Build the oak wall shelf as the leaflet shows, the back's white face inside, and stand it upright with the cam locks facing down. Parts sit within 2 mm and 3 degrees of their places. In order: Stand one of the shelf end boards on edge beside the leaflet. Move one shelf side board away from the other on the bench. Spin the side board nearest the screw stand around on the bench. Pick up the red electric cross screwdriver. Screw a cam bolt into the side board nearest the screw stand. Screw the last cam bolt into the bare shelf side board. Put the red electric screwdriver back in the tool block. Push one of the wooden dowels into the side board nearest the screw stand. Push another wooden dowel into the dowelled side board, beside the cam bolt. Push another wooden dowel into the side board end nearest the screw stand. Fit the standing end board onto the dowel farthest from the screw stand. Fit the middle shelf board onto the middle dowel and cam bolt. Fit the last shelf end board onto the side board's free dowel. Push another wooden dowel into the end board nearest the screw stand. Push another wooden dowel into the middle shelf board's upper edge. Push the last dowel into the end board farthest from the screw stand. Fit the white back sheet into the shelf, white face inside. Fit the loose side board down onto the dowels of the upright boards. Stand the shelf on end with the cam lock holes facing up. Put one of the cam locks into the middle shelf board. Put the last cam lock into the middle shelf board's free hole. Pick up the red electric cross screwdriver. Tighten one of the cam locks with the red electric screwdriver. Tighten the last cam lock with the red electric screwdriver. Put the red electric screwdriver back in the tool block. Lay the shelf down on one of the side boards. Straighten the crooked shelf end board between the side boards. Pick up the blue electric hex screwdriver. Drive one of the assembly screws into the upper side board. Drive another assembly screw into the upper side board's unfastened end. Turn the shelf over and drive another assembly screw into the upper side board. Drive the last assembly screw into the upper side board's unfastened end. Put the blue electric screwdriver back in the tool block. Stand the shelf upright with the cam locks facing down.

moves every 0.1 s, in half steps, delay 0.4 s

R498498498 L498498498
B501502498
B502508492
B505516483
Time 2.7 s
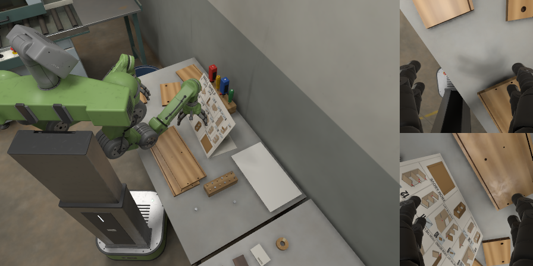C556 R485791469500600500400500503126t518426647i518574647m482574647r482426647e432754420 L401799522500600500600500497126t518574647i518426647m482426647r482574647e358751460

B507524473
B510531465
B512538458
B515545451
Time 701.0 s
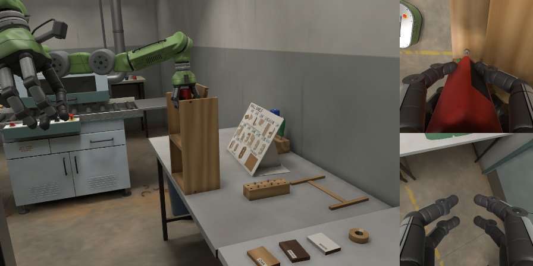C516 R438530382539587469497467405022t519481647i518519647m482519647r482482647e364520441 L482570583505600492595498533021t520517644i518480645m482484644r482515644e403521582

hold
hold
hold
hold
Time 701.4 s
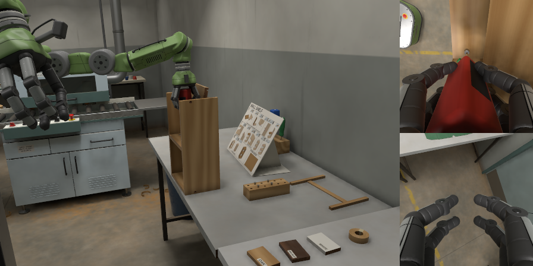C516 R438530382539587469497467405022t519481647i518519647m482519647r482482647e364520441 L482570583505600492595498533021t520517644i518480645m482484644r482515644e403521582

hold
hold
L498504500
hold
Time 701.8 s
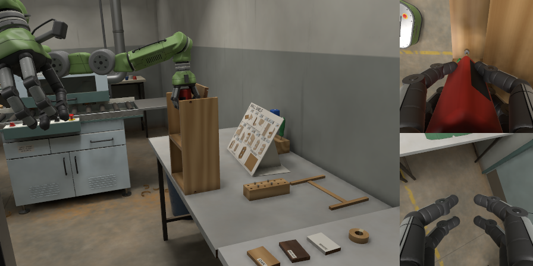C516 R438530382539587469497467405022t519481647i518519647m482519647r482482647e364520441 L482570583505600492595498533021t520517644i518480645m482484644r482515644e403521582

L498502500
hold
L496492501
hold
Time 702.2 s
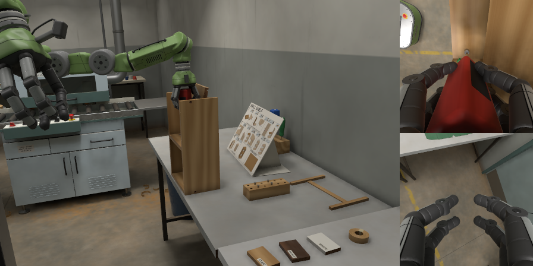C516 R438530382539587469497467405022t519481647i518519647m482519647r482482647e364520441 L482570583505600492595498533021t520517644i518480645m482484644r482515644e403521582

hold
hold
L496496501
L496496503
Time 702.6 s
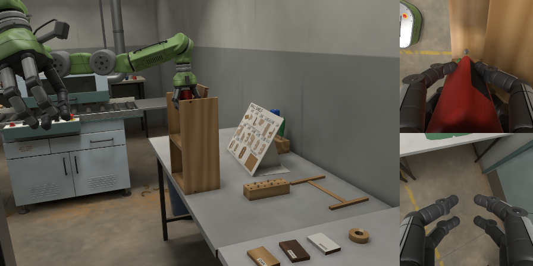C516 R439530382539587469497467406022t519481647i518519647m482519647r482482647e364520441 L483572583504600492595499533021t520517644i518480645m482484644r482515644e403521582

L493496505500498498500
L491498506
L490500504
L494500503
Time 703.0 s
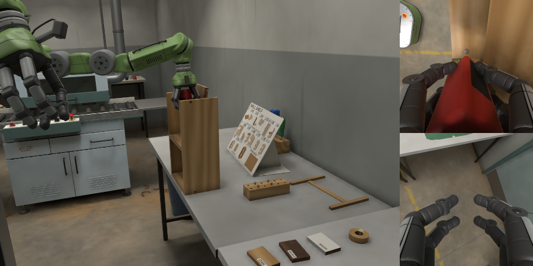C516 R438530382539587469497467406022t519481647i518519647m482519647r482482647e364520441 L482571583505600492595498533021t520517644i518480645m482484644r482515644e403521582

L494502501
L496502501
L496504501
L496502501
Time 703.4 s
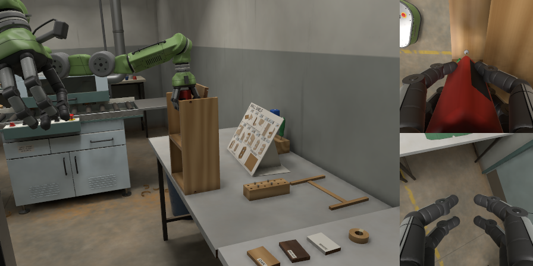C516 R439530382539587469497467406022t519481647i518519647m482519647r482482647e364520441 L482572583505599491594498533021t520517644i518480645m482484644r482515644e402523582

hold
hold
L496500501
L496502501
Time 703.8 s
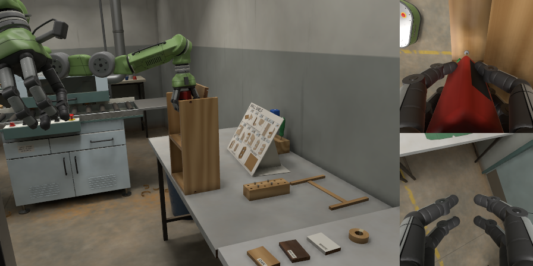C516 R438530382539587469497467406022t519481647i518519647m482519647r482482647e364520441 L482573583505599491594498533021t520518644i518480645m482484644r482515644e402523582

hold
hold
hold
hold
hold
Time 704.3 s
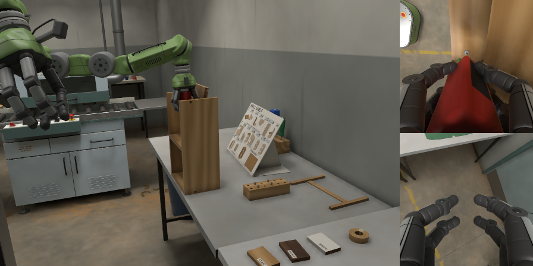C516 R438530382539587469497467406022t519481647i518519647m482519647r482482647e364520441 L482573583505599491594498533021t520517644i518480645m482484644r482515644e402523582

hold
hold
L496504501
hold
L496506501
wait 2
Lt498467480i500548466m500544468r500456468
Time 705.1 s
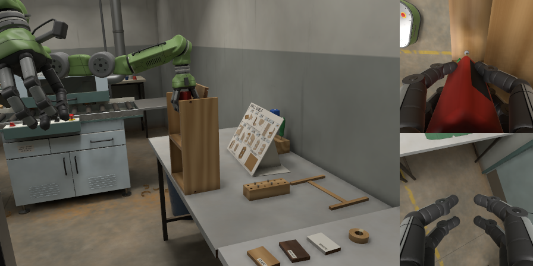C516 R438530382539587469497467405022t519481647i518519647m482519647r482482647e364520441 L482573583505599491594498533021t520517644i518480645m482484644r482515644e402523582

hold
hold
hold
L496504503
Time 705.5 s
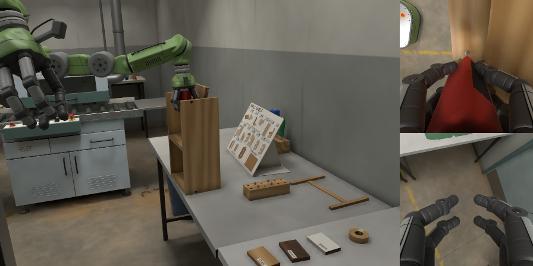C516 R438530382539587469497468405022t519481647i518519647m482519647r482482647e364520441 L482573583506599492594497533021t520517644i518480645m482484644r482516644e402523582

L496498503
L496494503
L496490503
L494484503
L494480501
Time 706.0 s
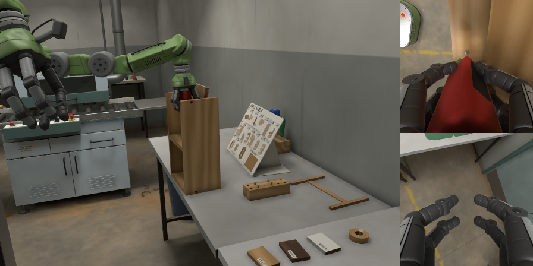C516 R438530382539587469497467405022t519481647i518519647m482519647r482482647e364520441 L482573583505599492594498533021t520517644i518480645m482484644r482516644e402523582

L492476501
L492474501
L494482503
hold
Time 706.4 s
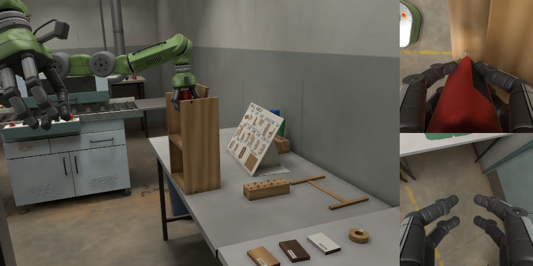C516 R439530382539587469497467406022t519481647i518519647m482519647r482482647e364520441 L482572584505600491594498533021t520517644i518480645m482484644r482516644e402523582

hold
L496496501
hold
L496502499
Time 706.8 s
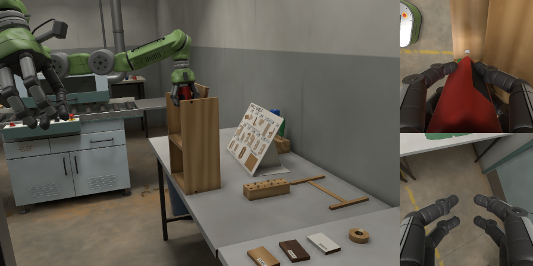C516 R438530382539587469497467406022t519481647i518519647m482519647r482482647e364520441 L482568584506599491594498534021t520517644i518480645m482484644r482516644e402521582

L498510498500498498500
L498516498498496498500
L497516496498496500500
L498508498
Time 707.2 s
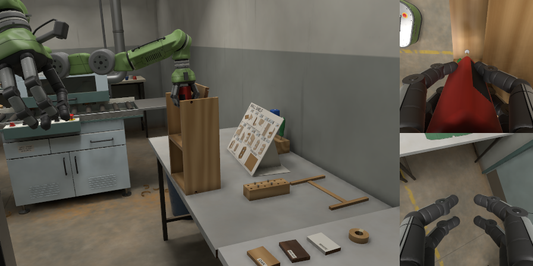C516 R439530382539587469497467406022t519481647i518519647m482519647r482482647e364520441 L482568584505599491594498534021t520517644i518480645m482484644r482516644e402521582

hold
hold
hold
hold
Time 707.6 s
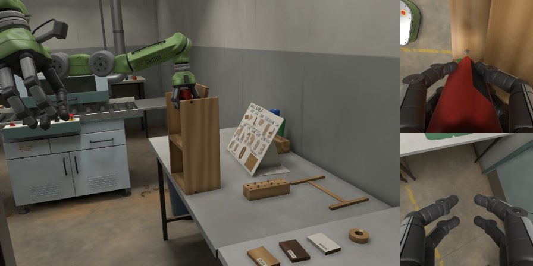C516 R438530382539587469497467406022t519481647i518519647m482519647r482482647e364520441 L482572583506599491593498535021t520517644i518480645m482484644r482516644e402523582

L494500501
L494502503502498500500
L494502503
L494502501
L494502501
L496504501
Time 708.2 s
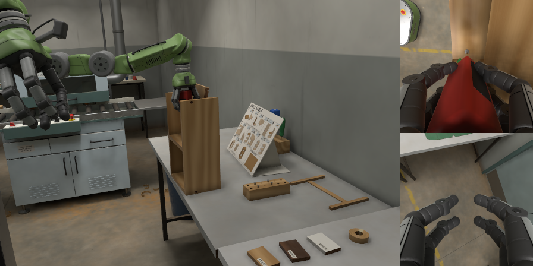C516 R438530382539587469497467406022t519481647i518519647m482519647r482482647e364520441 L482572583506599491593498536021t520517644i518480645m482484644r482516644e402523582

L496506501
L496508501500500500500
L496510501
hold
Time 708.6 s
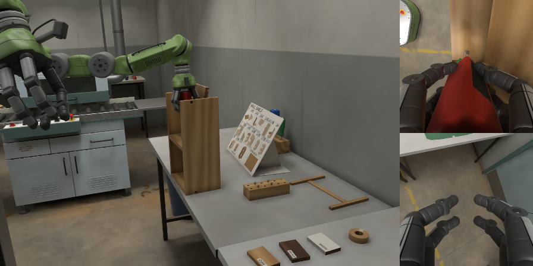C516 R438530382539587469497467405022t519481647i518519647m482519647r482482647e364520441 L482573583506599492593497536021t520517644i518480645m482484644r482516644e402524582

L496510501
L496512501
hold
hold
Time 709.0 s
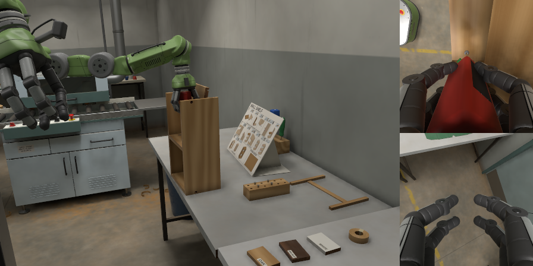C516 R438530382539587469497467405022t519481647i518519647m482519647r482482647e364520441 L482573583507599492593497536021t520517644i518480645m482484644r482516644e402524582

hold
hold
hold
hold
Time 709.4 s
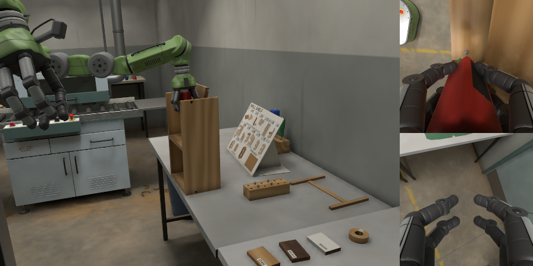C516 R438530382539587469497468405022t519481647i518519647m482519647r482482647e364520441 L482574583507599492593497537021t520517644i518480645m482484644r482516644e402524582

hold
hold
hold
hold
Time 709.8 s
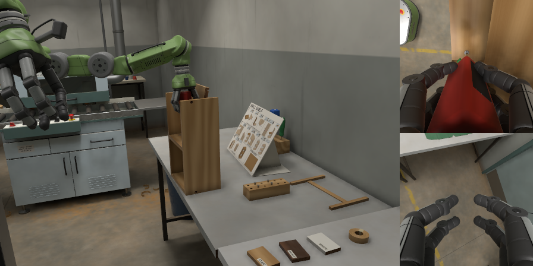C516 R438530382539587469497468405022t519481647i518519647m482519647r482482647e364520441 L482574583507599492593497537021t520517644i518480645m482484644r482516644e402524582

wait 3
L496506503
L496500503
hold
hold
L494500501500496500500
L494500501500490500500
L494496503
L496492503500498500500
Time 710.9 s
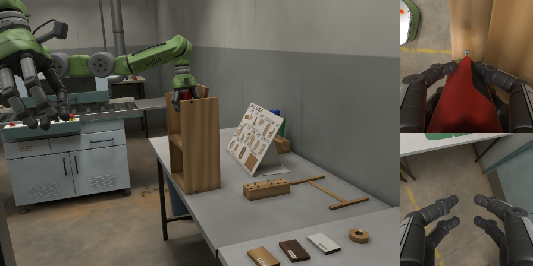C516 R439530382539587469497467405022t519481647i518519647m482519647r482482647e364520441 L482573583506599491593497537021t520517644i518480645m482484644r482516644e402523582

L496484503
L494476503
L492470503
L492468503
